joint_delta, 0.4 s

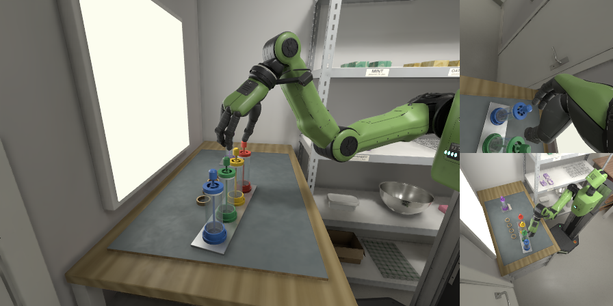R joints 73 -14 73 -110 -35, 671 -36 282, 15 -26 -95, 75 65 -6, 45, tips 15 17 124, 23 77 125, 6 77 125, -10 40 66. Torso joints 599. Base. Camera 713 442 412, -5 -95 -32, -100 5 0

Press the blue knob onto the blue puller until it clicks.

done
